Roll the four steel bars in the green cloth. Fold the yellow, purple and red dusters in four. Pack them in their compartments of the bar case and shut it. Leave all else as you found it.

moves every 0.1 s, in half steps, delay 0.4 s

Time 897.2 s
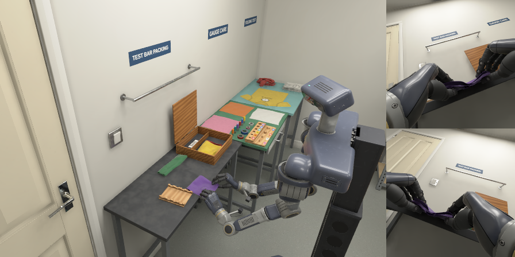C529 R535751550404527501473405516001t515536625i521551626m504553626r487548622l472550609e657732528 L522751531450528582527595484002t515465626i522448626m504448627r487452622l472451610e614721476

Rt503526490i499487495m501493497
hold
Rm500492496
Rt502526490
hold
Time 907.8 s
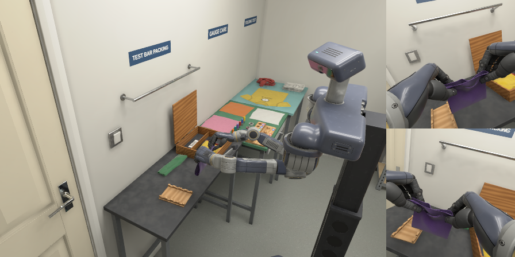C529 R529692555438576482425450543000t515538626i522551626m504552626r487547621l472549609e648698531 L516692534485576563575550457001t515465626i521450626m504448627r487453622l473451610e618675491

hold
hold
hold
hold
hold
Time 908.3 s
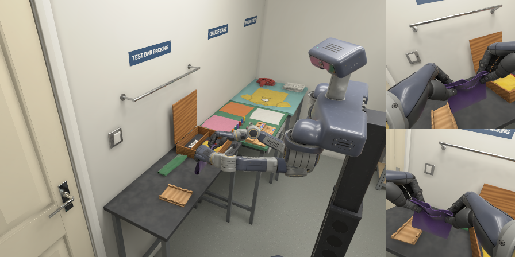C529 R529691555438576482425450543000t515538626i522551626m504552626r487547621l472549609e648698531 L516692534485576563575550457001t515465626i521450626m504448627r487453622l473451610e618675490

hold
B501496500
B502488501
B503478501
B505469502
B507461502
L506498506 B508453502
B508447503
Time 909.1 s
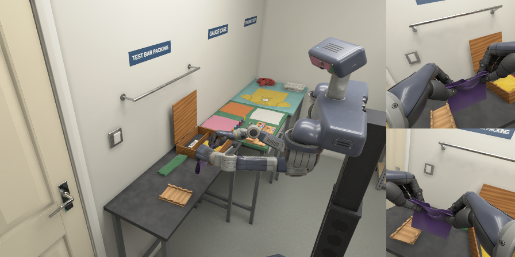C529 R529691556438577482425450543000t515538626i522551626m504552626r487547621l472549609e649698533 L517691536485576564575550457001t515465626i521450626m504448627r487453622l473451610e619674492

B509443503
B510440503
B511437503
B511436504
B511437504
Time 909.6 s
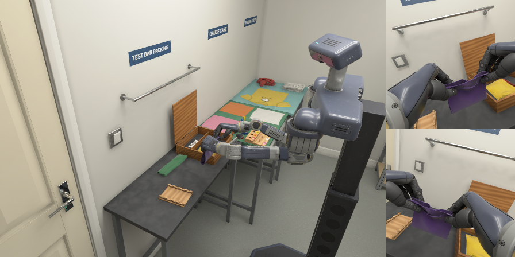C529 R539691582438576481425450542000t515538626i522551626m504552626r487547621l472549609e658698561 L527691562485576563575550458001t515465626i521450626m504448627r487453622l473451610e629674519

B510439503
B509442503
B508447503
B508454503
B507461502
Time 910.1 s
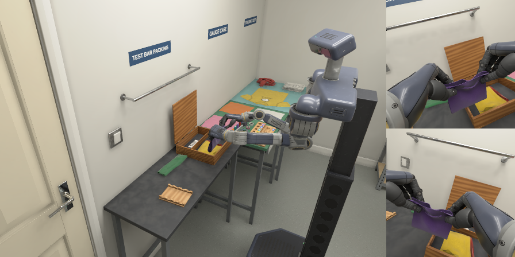C529 R549691611439576480424450541000t515538626i522551626m504552626r487547621l472549609e667698587 L537691590484576563576550458001t515465626i521450626m504448627r487453622l473451610e638674545

B505468501
B503477501
B502487501
hold
hold
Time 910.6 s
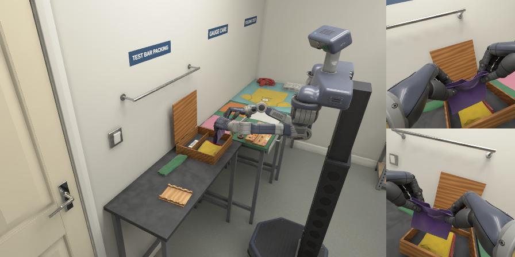C529 R557691635439576479424450541000t515538626i522551626m504552626r487547621l472549609e676698613 L545691614483576563576550459001t515465626i521450626m504448627r487453622l473451610e648675571

hold
hold
hold
hold
hold
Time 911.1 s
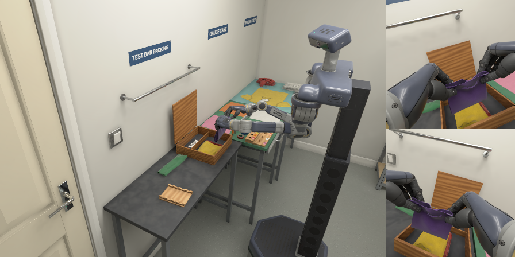C529 R558691638439576479424450540000t515538626i522551626m504552626r487547621l472549609e678698620 L547691617483576563576550459001t515465626i521450626m504448627r487453622l473451610e650675578

hold
hold
hold
hold
hold
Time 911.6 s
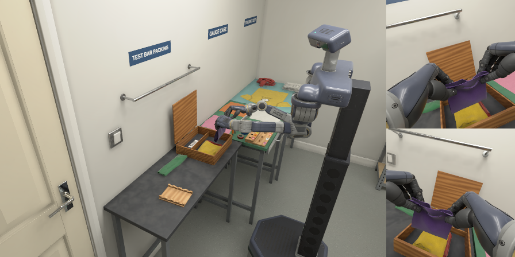C529 R559691639439576479424450540000t515538626i522551626m504552626r487547621l472549609e678698620 L547691618483576563576550459001t515465626i521450626m504448627r487453622l473451610e650674578

hold
hold
hold
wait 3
R493502504 L493502504
R483504507 L483504507
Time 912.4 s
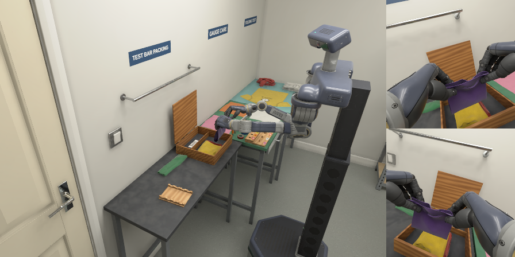C529 R558691639439576479424450540000t515538626i522551626m504552626r487547621l472549609e678698620 L547691618483576563576550459001t515465626i521450626m504448627r487453622l473451610e650674578

R473506513 L474508511
R466510518 L467510515
R463514520 L462514518
R461516521 L460516519
R462516522 L460516519500498500500e461492516
R461518521 L461518521e461490516
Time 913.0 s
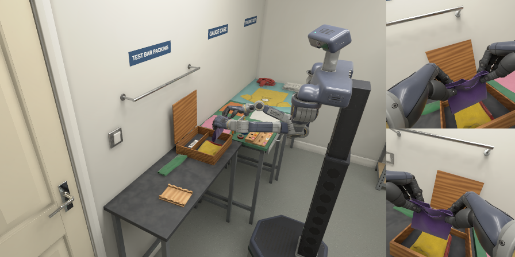C529 R554693641439576479424450540000t515538626i522551626m504552626r487547621l472549609e675698621 L542693620483576563576550459001t515465626i521450626m504448627r487453622l473451610e646675579

R461520521 L461520521e459492510
R461522521 L460522519
R461524521 L463524520
R461526521 L463526520
R465528519 L465528519
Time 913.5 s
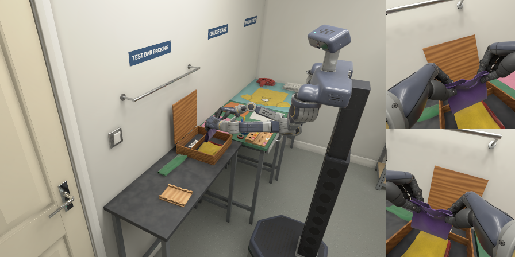C529 R543698647439576479424450540000t515538626i522551626m504552626r487547621l472549609e665696624 L531698626483576562577550459001t515465626i521450626m504448627r487453622l473451610e636674582

R468530517 L468530517
R473534513 L473534513
R478538510 L480538509
R485544506 L485544506e469500495
R491548505 L490546503
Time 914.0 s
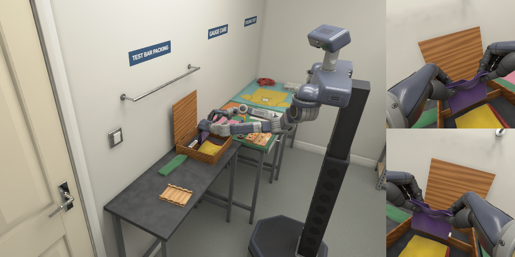C529 R532705653439576479423450540000t515538626i522551626m504552626r487547621l472549609e656693628 L520706632483576562577550459001t515465626i521450626m504448627r487453622l473451610e625673582

R504546500 L503544498
R517542493 L517542490
R526540485 L528540484
R533538481 L532536483
R533536481 L534536482
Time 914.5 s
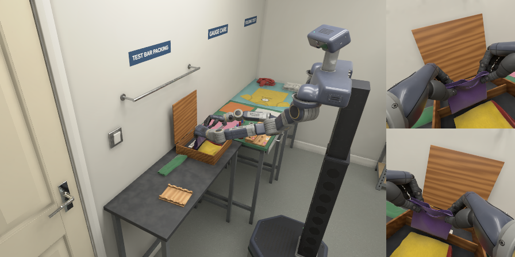C529 R527718656439576479424450540000t515538626i522551626m504552626r487547621l472549609e652691632 L515718634483576562577550460001t515465626i521450626m504448627r487453622l473451610e616673580

R533536481 L533538481
R531536482501500502500 L531538482501500502500
R531536482503500505500 L532538483503500505500e517514485
R531534482504500507500 L532534483504500507500
R529528483504500507500 L530526484504502507500
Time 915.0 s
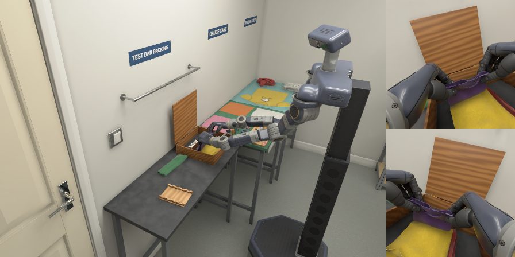C529 R534729652439576480424450540000t515538626i522551626m504552626r487547621l472549609e658694631 L523729630483576562576550460001t515465626i521450626m504448627r487453622l473451610e621679576

R526520485504500507500 L526520485504502507500
R519512489504500507500 L521514488503500505500
R511506496 L510506494502500503500
L503502498
hold
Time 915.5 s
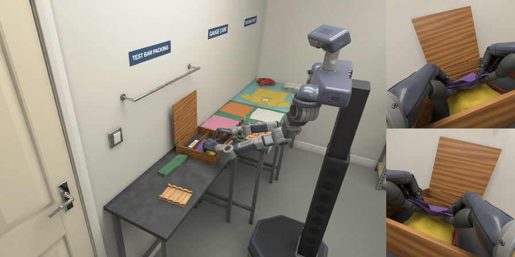C529 R542738648435574482426445539000t515538626i522551626m504552626r487547621l472549609e665696626 L530738626479574565574555461001t515465626i521450626m504448627r487453622l473451610e627683571

hold
hold
hold
hold
hold
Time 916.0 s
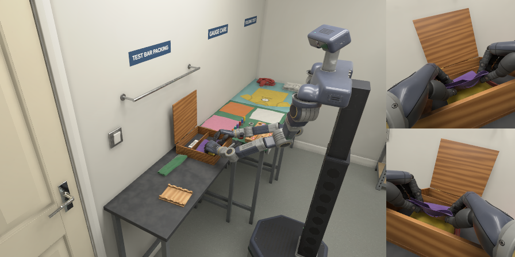C529 R544739647433572483428443539000t515538626i522551626m504552626r487547621l472549609e667696623 L532739625478572565572557461001t515465626i521450626m504448627r487453622l473451610e628685569

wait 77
Ri498488495 Lt502473490i499512495
Rt502519494i498492497m500495497r500502500l500502500 Lt502480493i499508497m500506496r500498500l500498500
R499496498t501503497i499504499m500504498r500511501l501506500 L500496500t501494497i500496500m500496498r500490500l499492500
R497496499t500503498i499504500m500502499r500507500l500506500 L497494499t500495498m500499498r500493500l499493500
R497494502499500498500t500492499i500511499m500510500r501508499l500510500 L496494500498498497500t500503499i500487500m500491499r500489500l500489500
R497494502496498493500t500495500i500507499m500505500r500504500l500506500 L497496502496500493500t500499498i500490499m500496499r500497500l501496500
R496494500493498488500t500488500i500512499m500510500r500512500l499511500 L498496504494500490500t500508499i500485499m500489500r500492499l500492500
R498494501492500486500t500496500i500503500m500503500r500506500l500506500 L497494499492500486500t500502500i500497499m500498500r500497500l500497500
R503494501492500486500t500494500i500505501m500506500r500508500l500509500 L501494497492500486500t500508500i500494500m500494500r500491500l501493500
R508496502493502488500e504498519 L503496494493500488500t500505500i500498500l500493500
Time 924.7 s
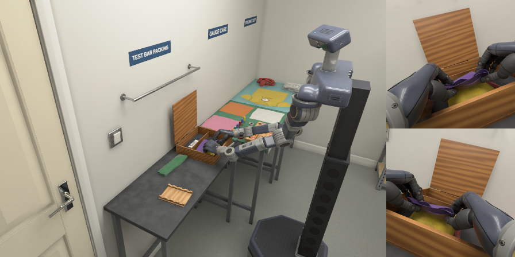C529 R543739647434573482427443539003t515538624i521556626m504556625r487555621l473556609e666696624 L531739625478573565573556462004t515464625i521446627m504444625r487444622l472443610e628684570

R514496504494502490500 L508494490494500490500
R519494505495500491500l500501500 L511492487495500491500
R524490502 L513488483
R526484501 L515484482
R525478499 L514480485
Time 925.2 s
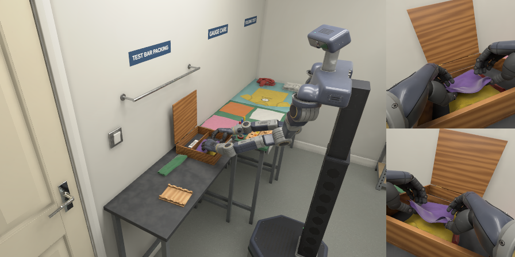C529 R543738647443579477421455542024t515528624i521566626m504566625r487567622l472569609e667696629 L531738625487579560579545458023t515472624i521434625m504434625r487434622l473433610e628683571

R521474499 L513476487
R518470499 L512470488
R515464498t500499500i500501500m500501500r500501500l500501500 L511464491t500501500i500499500m500499500r500499500
R513456495 L511456491
R511452491t500497500i500502500m500502500r500502500l500502500 L513452490t500502500i500497500m500498500r500498500l500498500e516490511
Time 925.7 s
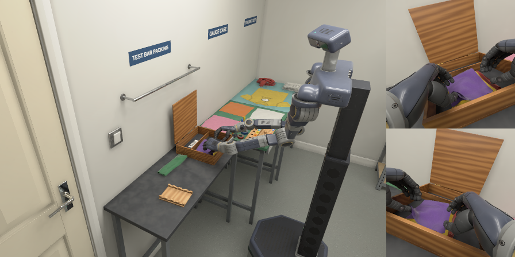C529 R549735648446580475420459543025t515527624i521567626m504567625r487568622l472570609e671697627 L534735622490581558581541457025t515474624i521433625m504433625r487432622l472430610e632684570

R511454491500502500500i500502500 L512454493i500498500
R510458494t501497500i500503500m500503500r500502500l500503500 L510458497502502499500t501503500i500497500m500497500r500498500l500497500
R509462495500504500500l500502500 L507462496500504500500
R506462494t500498500i500503500m500503500r500503500l500503500 L507462496500504500500t500503500i500498500m500497500r500498500l500497500
R508460493500502500500r500502500 L509460495500504500500r500498500
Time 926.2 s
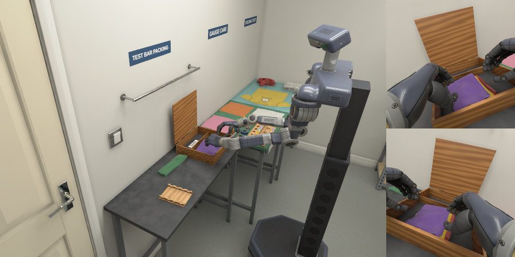C529 R553724648446580475419459543028t514525624i521568626m504568625r487569622l472571609e675697624 L537725619490581558581541457028t514475624i521432625m504432625r487431622l472429610e638683571

R508462493500502500500l500501500 L508462493i500499500
R504478495t500499500 L504478495
L502492499
R502498499
L502500499
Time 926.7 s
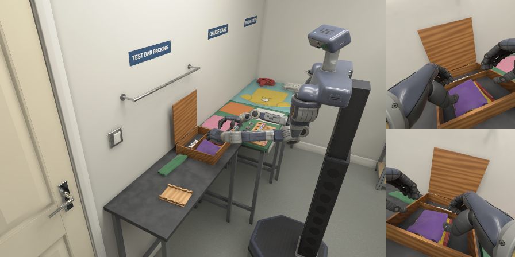C529 R555714647445580477421459545035t515522624i521572626m504572625r487573622l472575609e676698623 L539714618491581558579541455035t515478624i521428625m504428625r487428622l472425610e640682573

R502498499 B501500500
B507502499
B518506498
B531510496
B541513495
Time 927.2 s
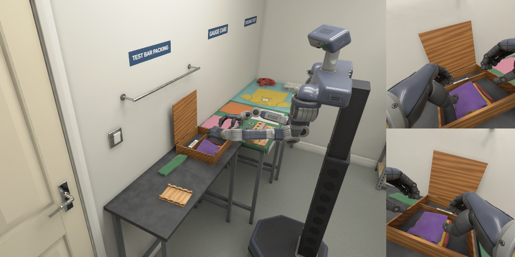C529 R555711646445580477421459545036t515521624i521573626m504573625r487573622l472575609e676698622 L540711618492581558579541455036t515479624i521428625m504428625r487427622l472425610e640681573

B547515494
B548516494
B545515495
B539513496
B529509496
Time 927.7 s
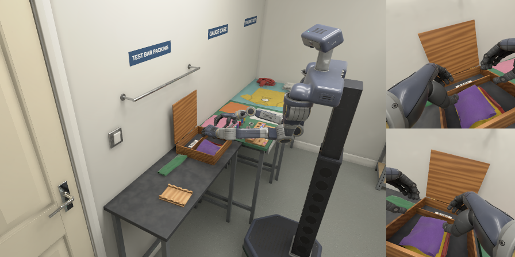C529 R542711651445580478422459546036t515521624i521573626m504573625r487573622l472575609e659698626 L526711622492581558579541454036t515479624i521428625m504428625r487427622l472425610e622681577

B516505498
hold
hold
hold
hold
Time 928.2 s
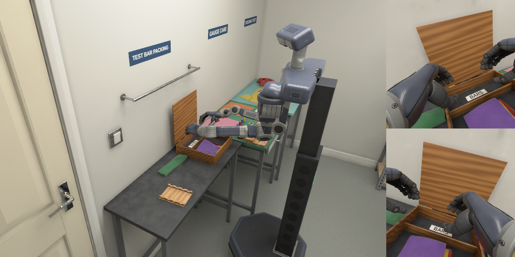C529 R521711657445581479422459548036t515521624i521573626m504573625r487573622l472575609e643698629 L505711629494581559578541452036t515479624i521428625m504428625r487427622l472425610e605681581

hold
hold
hold
hold
hold
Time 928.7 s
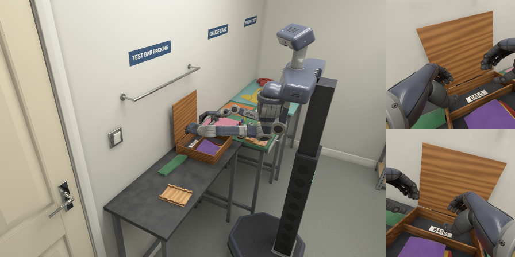C529 R522711657444580479422459548036t515521624i521573626m504573625r487573622l472575609e642698630 L505711629493581559578541452036t515479624i521428625m504428625r487427622l472425610e604681581

hold
R508494505502498499500 L497500495497500499500t500501500i500498500m500499500r500499500l500499500
R516488511505498497500t500499500m500501500r500501500l500501500 L494500490496498500500t500504500i500496500m500496500r500496500l500496500
R525484518507498496500 L492498486491498501500
R531480521509496495500t500498500i500501500r500502500 L492496482489498502500t500504500i500496500m500496500r500496500l500496500
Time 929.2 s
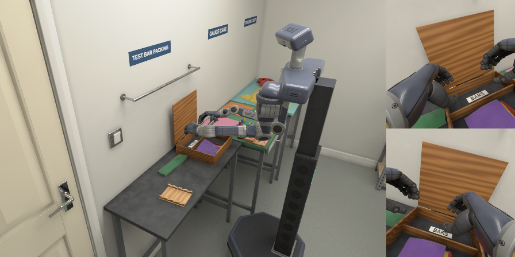C529 R521711657444580479422459548036t515521624i521573626m504573625r487573622l472575609e641698630 L505711629493581559578541452036t515479624i521428625m504428625r487427622l472425610e603681581

R536476525509494492500t500499500r500501500l500501500 L487496478489496502500t500504500i500496500m500496500r500496500l500496500
R538474529509494492500t500498500i500502500m500501500r500501500l500502500 L484500477487496501500t500504500i500496500m500496500r500496500
R539472531510496494500t500499500 L481500476486496499500t500505500i500495500m500495500r500495500l500496499
R539472531512496493500t500498500m500502500r500501500 L478500474486496499500i500497500
R539474531511494491500i500501500r500501500 L477500472487496501500t500506500i500495500m500495500r500495500l500494500
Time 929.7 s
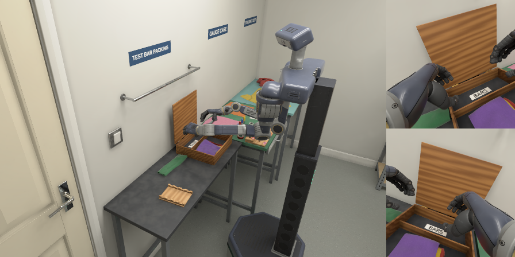C529 R526708661447583482420459544038t515520624i521573626m504574625r487574622l472576609e642698629 L503711626492584554578538451044t515482624i521424625m504423625r487423622l472421610e602681582

R539472531509494492500i500501500r500502500l500501500 L477502472487496501500t500504500i500497500m500497500l500496500e478492510
R541474530510494494500 L477504472487496501500t500506500i500494500m500494500r500494500l501495500e477492511
R541474530512494493500t500499500i500502500m500501500r500502500l500502500 L474502471487498501500t501503500i500497500m500497500r500497500l501498500e476494510
R539472531511494491500 L473504470487496501500t501506500i500494500m500494500r500494500l501497499
R538472529509494492500t500498500m500502500l500502500 L473504470487496501500t500503500i500497500m500498500r500498500l500498499
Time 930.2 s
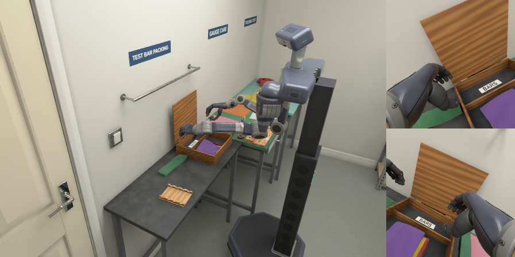C529 R536701670454588488415461536042t515518624i521575626m504575625r487575622l472577609e642698630 L497712619491590542580532450056t515489624i521417625m504417625r487417622l472414609e598680584

R541474530509496492500r500501500 L473506470485496502500t500507500i500493500m500494500r500494500l499494498
R541474530512496493500i500501500r500501500 L470506469485496502500t500503500i500497500m500497500r500497500l499494498
R538474529512494493500t501499500 L470510469486496499500t500507500i500494500m501493500r500493500l499493497
R538474529509494492500t501498500i500502500m500501500r500501500l500501500 L468518470483496498500t500503500i500498500m501497500r500497500
R537476527509496492500r500501500 L467538471482494497500t500505500i500495500m500495500r501495500l500495498e466490506
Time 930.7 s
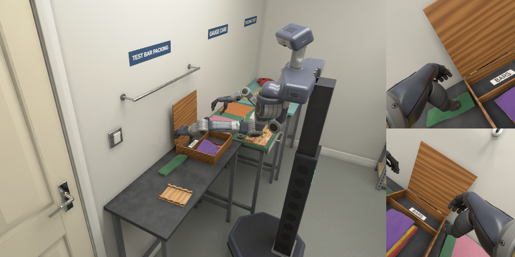C529 R548694680461592495411464527045t514517624i521577626m504577625r487578622l472580609e639697633 L489713610489595528582525449072t515496624i521410625m504410625r487409622l474411609e590678586

R533478525510496494500m500501500r500501500 L468556473481494495500
R527482519507496496500 L475556477484496496500t500503500i500497500m500496500r500497499l499494497
R519486512504496495500 L481544483487496498500m500498500
R512492505 L491524489
R504496500502500499500 Lr500499500
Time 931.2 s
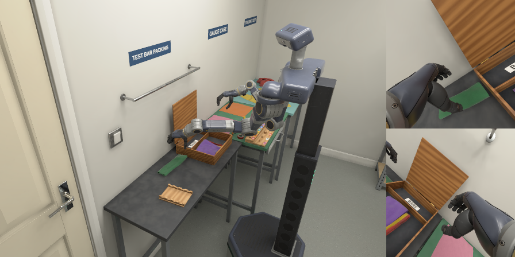C529 R557688688467594502408467520049t515515624i521579626m504578625r487579622l472581609e636696638 L481719603490598514584516449085t515503624i521403626m504403625r487403622l473405607e583677586

L502498499500500500500
L502498499
hold
hold
hold
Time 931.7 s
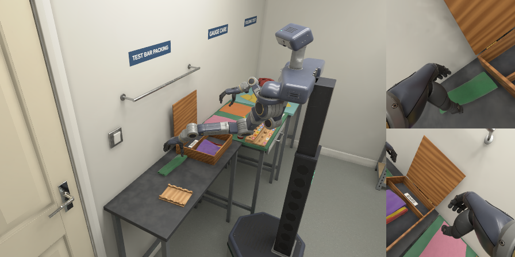C529 R562685691470595505406469517050t515514624i521579626m504579625r487579622l472581609e635696641 L476729599492600505586509450091t515506624i521400626m504400625r487400621l473402606e578677585

L501510497l499498499
L501524497499500498500m500501500r500501500
L499534498498502497500
L497540499t500499500i500501500r500501500l500498499
L498544501498502497500r500501500e485500495
L499544498t500498500r500501500l500499499e482498497
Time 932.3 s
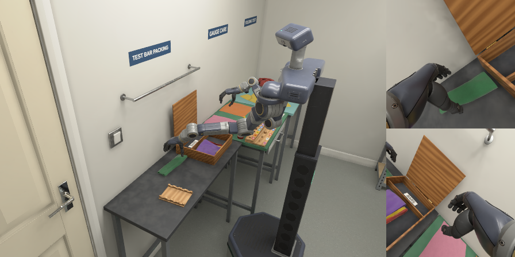C529 R562685691470595506406469516050t515514624i521579626m504579625r487579622l472581609e635696641 L476730599492600505586509450091t515506624i521400626m504400625r487399621l473402606e578677585

L500542500498502497500t500499500i500501500m500501500
L499540498t500498500r500502500l499500500
L500534500499500498500i500502500m500502500
L502526499499500498500t500498500i499500500m500501500r500502500
L502518499t500499500i500501500m500502500
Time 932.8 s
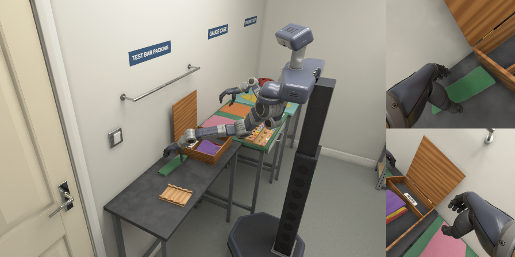C529 R562685691470595506406469517050t515514624i521579626m504579625r487579622l472581609e635696641 L476741599495600503586505448089t515505624i521401626m504401625r487400621l473402606e575678583

L499512498l500498499
L502506499
hold
hold
hold
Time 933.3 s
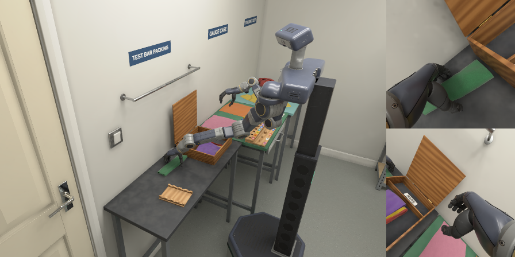C529 R562685691470595506406469517050t515514624i521579626m504579625r487579622l472581609e635696641 L475750599498600501585502448085t515502624i521402626m504403625r487403621l472404607e572679581

Lt500494500i500504500m500505500r500506500l500505502
hold
Lt500494500i500504500m500505500r500506500l500505502
Lt500494500i500504500m500505500r500506500l500505501
Lt500494500i500504500m500505500r500506500
Lt500495500i500504500m500505500r500506500l499503500
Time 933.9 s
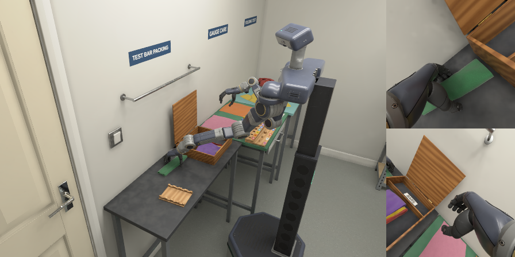C529 R562685691470595506406469517050t515514624i521579626m504579625r487579622l472581609e635696641 L475751599498600501585503448078t515499624i521406626m504406625r487406621l473408608e572679581

Lt500495500i500504500m500505500r500506500l499503500
Lt500495500i500504500m500505500r500505500l500504500
Lt500495500i500504500m500505500r500505500l500504500
Lt500496500i500504500m500505500r500505500l500503500
Lt500496500i500504500m500505500r500505500l500503500
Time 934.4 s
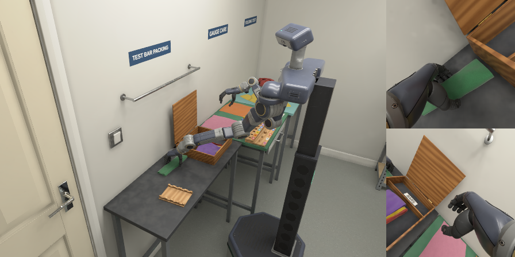C529 R562685691470595506406469517050t515514624i521579626m504579625r487579622l472581609e635696641 L475750599498600501585503448063t515491624i521412626m504413625r488415621l473415610e572679581

Li500504500m500505500r500505500l500503500
Li500505500m500505500r500505500l500503500
Lt499500500i500505500m500505500r500505500l500503500
Lt500499500i500505500m500506500r500505500l500503500
Lt500499500i500505500r500505500l500503500
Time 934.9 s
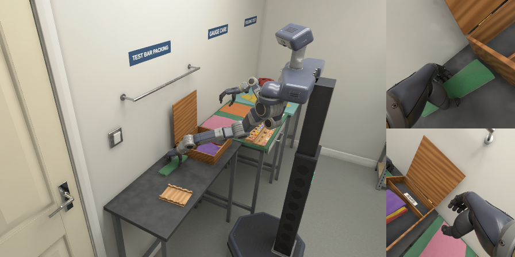C529 R562685691470595506406469517050t515514624i521579626m504579625r487579622l472581609e635696641 L475750599498600502585503448055t515489624i521418626m504418626r487420621l473421610e572679581

Lt500499500i500505500m500506500r500505500l500503500
Li500506500m500506500r500505500l500504500
Lt500499500i500506499m500506499r500505500l500504500
Li500507499m500507499r500506500l500504500
Lt499498500m500507499r501506500l500505500
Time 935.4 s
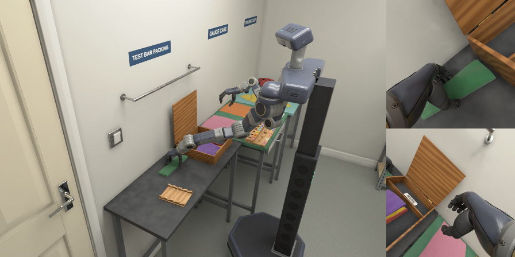C529 R562685691470595506406469517050t515514624i521579626m504579625r487579622l472581609e635696641 L475750599498600501585503448055t515492624i521422626m504421626r487423622l472425610e572679581

Lr501506500l500505500
Lt499497500i500505500m500506499r500507499l500506500
Li500505500m500506499r500507499l500506500
Li500506500m500506500r500507499l500506500
L501500497i500507500m500506500r501502499l500506500
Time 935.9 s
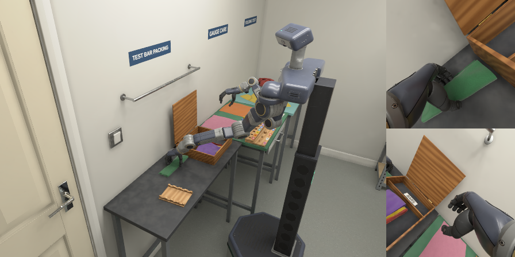C529 R562685691470595506406469517050t515514624i521579626m504579625r487579622l472581609e635696641 L475750599498600501585503448055t516496624i521426625m504426626r487429622l472432610e572679581

Lt499496500i500507499m501501499l500506500
Lt499492501i500505499m501504499r500502499l500499500
Lt500481500i500510497m501506498l500493499
Lt500471498i499515496m500509498r500503499
Lt500467497i499517495m500510497
